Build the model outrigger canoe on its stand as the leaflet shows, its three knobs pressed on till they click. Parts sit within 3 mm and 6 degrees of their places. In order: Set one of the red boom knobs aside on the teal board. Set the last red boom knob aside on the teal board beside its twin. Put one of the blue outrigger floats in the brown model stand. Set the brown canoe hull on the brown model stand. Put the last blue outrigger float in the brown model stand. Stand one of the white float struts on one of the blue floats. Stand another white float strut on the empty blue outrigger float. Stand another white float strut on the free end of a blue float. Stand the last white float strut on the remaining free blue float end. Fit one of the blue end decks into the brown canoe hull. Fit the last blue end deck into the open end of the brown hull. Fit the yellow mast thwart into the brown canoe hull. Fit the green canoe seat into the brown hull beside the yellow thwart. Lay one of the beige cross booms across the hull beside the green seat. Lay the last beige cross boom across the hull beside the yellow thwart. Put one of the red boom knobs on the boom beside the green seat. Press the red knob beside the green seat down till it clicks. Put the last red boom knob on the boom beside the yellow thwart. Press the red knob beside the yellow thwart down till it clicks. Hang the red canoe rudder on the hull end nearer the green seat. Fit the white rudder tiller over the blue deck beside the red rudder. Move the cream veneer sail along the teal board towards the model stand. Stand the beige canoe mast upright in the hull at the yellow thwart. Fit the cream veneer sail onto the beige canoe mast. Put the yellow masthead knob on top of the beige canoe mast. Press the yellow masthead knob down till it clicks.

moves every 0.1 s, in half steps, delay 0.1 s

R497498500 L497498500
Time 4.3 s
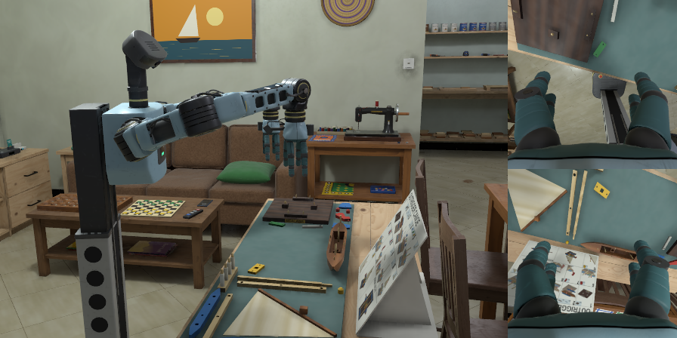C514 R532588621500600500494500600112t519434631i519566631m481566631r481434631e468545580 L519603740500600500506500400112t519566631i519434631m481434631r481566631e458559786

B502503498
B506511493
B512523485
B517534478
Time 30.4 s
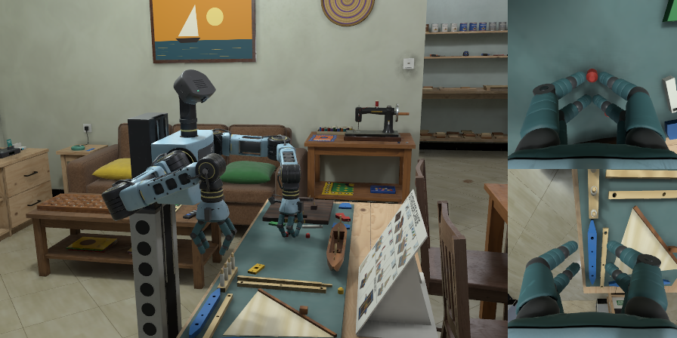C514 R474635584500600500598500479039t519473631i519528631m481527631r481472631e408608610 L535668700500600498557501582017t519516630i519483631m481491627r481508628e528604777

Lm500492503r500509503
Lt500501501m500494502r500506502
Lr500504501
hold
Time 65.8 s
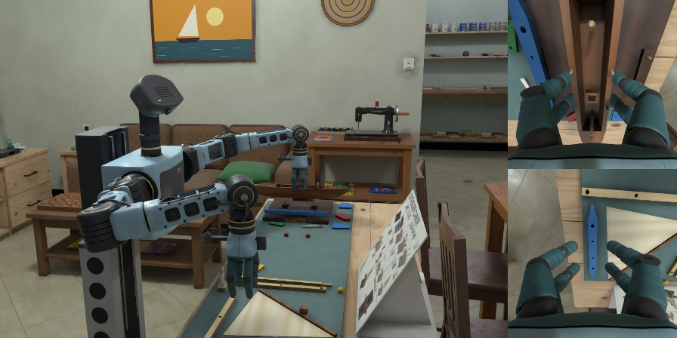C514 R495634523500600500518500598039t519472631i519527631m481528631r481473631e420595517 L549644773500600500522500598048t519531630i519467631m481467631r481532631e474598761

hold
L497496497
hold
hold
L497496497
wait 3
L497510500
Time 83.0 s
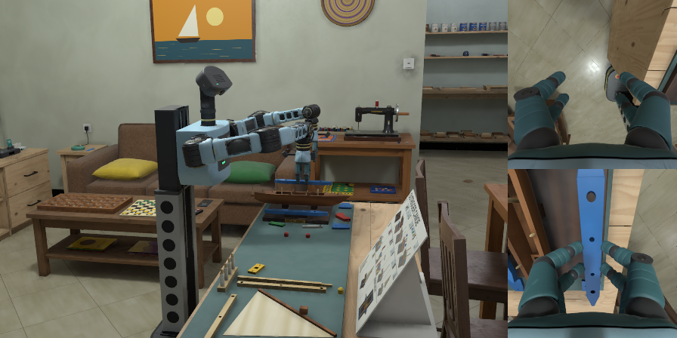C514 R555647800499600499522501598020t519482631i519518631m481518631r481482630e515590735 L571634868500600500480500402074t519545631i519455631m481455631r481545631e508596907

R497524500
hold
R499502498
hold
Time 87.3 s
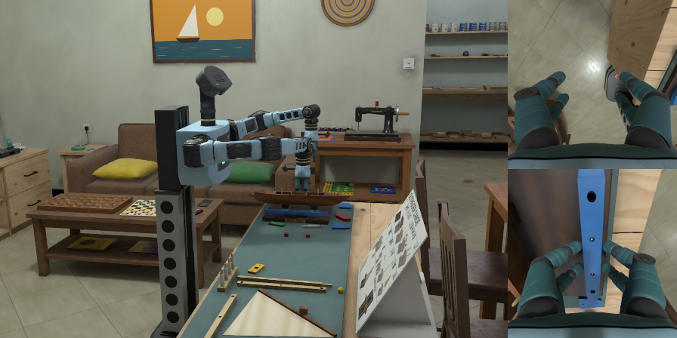C514 R555661801501600501522499597028t519477631i519522631m481522631r481478631e516597734 L571634868500600500480500402074t519545631i519455631m481455631r481545631e508596907

hold
hold
R499498498
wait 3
R496480498
R496462498
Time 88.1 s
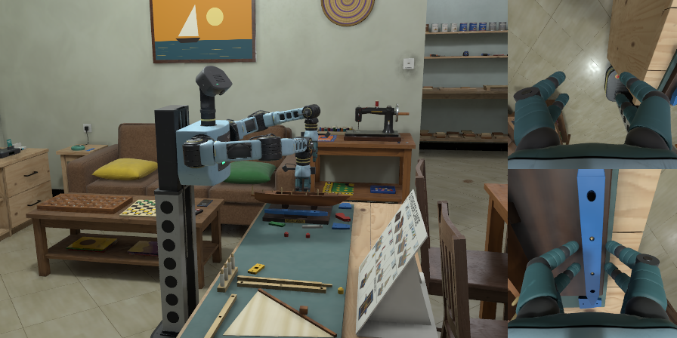C514 R555661800501600501522499597036t519474631i519526631m481526631r481474631e516597734 L571634868500600500480500402074t519545631i519455631m481455631r481545631e508596907

R499454498e498472504
R499460498e498478504
R499474498
hold
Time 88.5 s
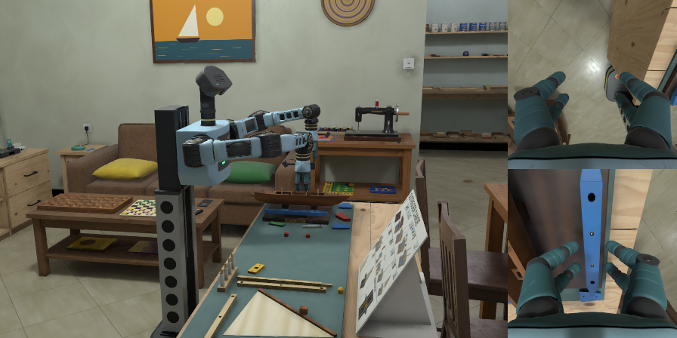C514 R555655801501600501522499597036t519474631i519526631m481526631r481474631e516593734 L571634868500600500480500402074t519545631i519455631m481455631r481545631e508596907

hold
hold
hold
R496468495t500504500i500495500m500495500r500504500
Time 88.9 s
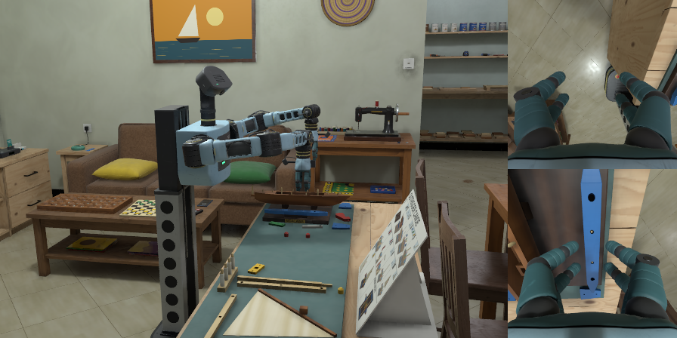C514 R555653800501600501522499597036t519474631i519526631m481526631r481474631e516593734 L571634868500600500480500402074t519545631i519455631m481455631r481545631e508596907

R491438486
R480420450500496500500t500505500i500495500r500504500
R465424410500494500500t500504500i500496500m500496500r500504500e486460403
R452450371500490500500i500496499m500496499r500504499e477468370
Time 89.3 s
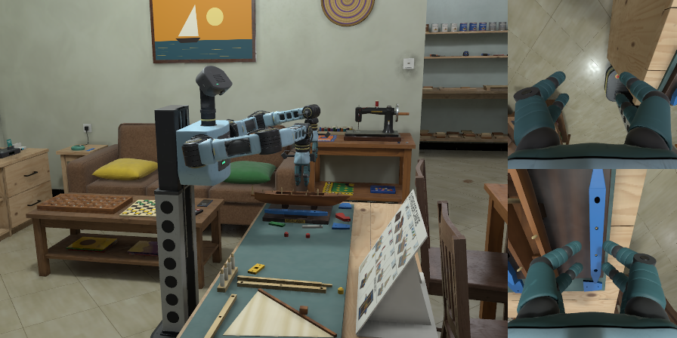C514 R554644797501600501521499598027t519478631i519521631m481522631r481478631e515589731 L571634868500600499480499402074t519545631i519455631m481455631r481545631e508596907

R443476350500486500500t500507498i500488497m500488497r500512497e463480353
R440496340498482501500t500502499i500496499m500496499r500503499
R437504337497480503500t500507498i500489497m500490497r500510497
R436506336497480503500t500497502i500506502m500505502r500496502
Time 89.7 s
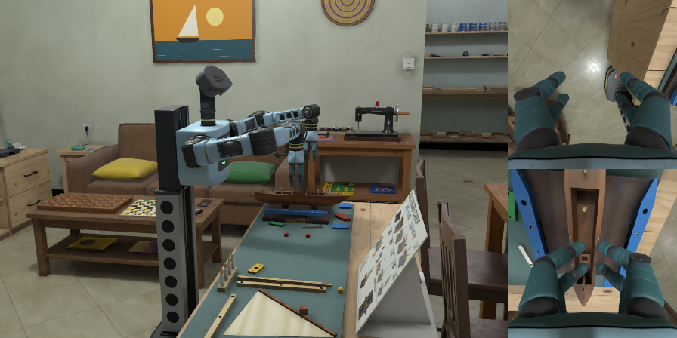C514 R545640773502600501513498599014t519483630i519514629m481514629r481485629e509585708 L571634868500600499480500402074t519545631i519455631m481455631r481545631e508596907

R436508336498478504500i500506502e406514365
R436510336498478504500
R436510336497476503500t500498500m500504501
R435510337498476501500
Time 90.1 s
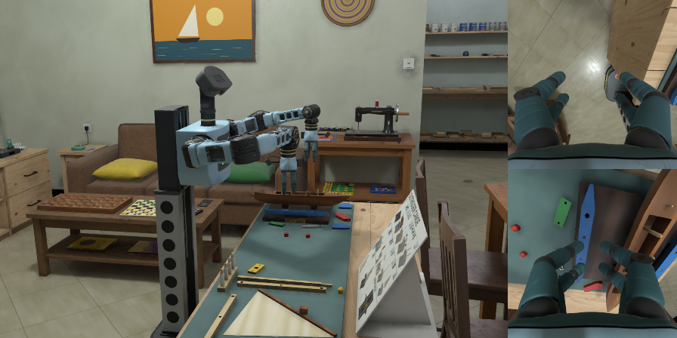C514 R535641747501600501501499600021t519481632i519518631m481518631r481482631e494587685 L571634868500600499480499402074t519545631i519455631m481455631r481545631e507596908

R436508336498474501500r500499500
R437508337498474501500
R437508337497472503500
R437510337497472503500
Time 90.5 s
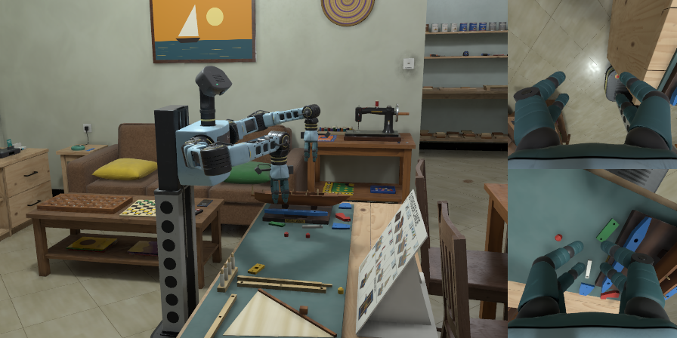C514 R525642720502600502487499599022t519480631i519519631m481519631r481481631e471593669 L571634868500600499480499402074t519545631i519455631m481455631r481545631e507596907

R436510336497474503500
R436508336497474503500
R435508337497474503500
R435508337497474503500
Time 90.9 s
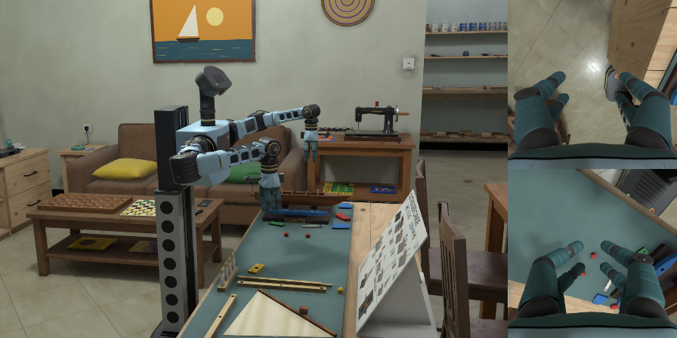C514 R514644694501600501472499596022t519480631i519519631m481519631r481481631e446598664 L571634868500600499480500402074t519545631i519455631m481455631r481545631e508596907

R435510337498476501500e406522514 Le503500500
R437508337497478500500e421520517
R437508337497478500500e439518516
R437508337496480501500e454512514
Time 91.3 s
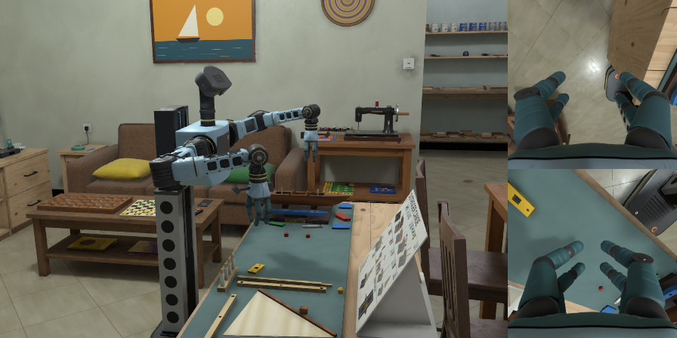C514 R504645668501600501459499591023t519480631i519519631m481519631r481481631e429601667 L571634868500600500480500402074t519545631i519455631m481455631r481545631e508596907

R437508340496480501500e472508510
R440508350497484503500
R446508366498486501500
R455510390498490501500
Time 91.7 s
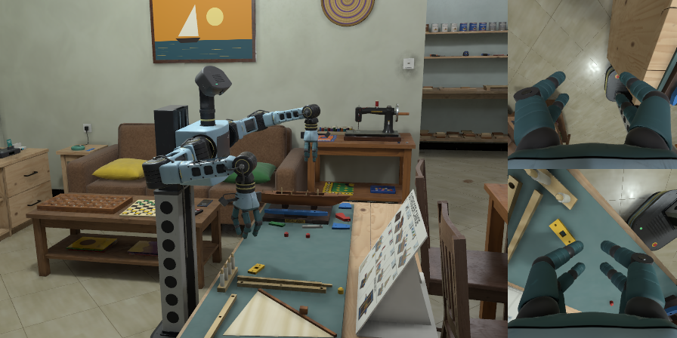C514 R494646642500600501450499587023t519480631i519519631m481519631r481481631e423603669 L571634868500600500480500402074t519545631i519455631m481455631r481545631e508596907

R465512412497492500500
R476518442
R485520469
R493516488
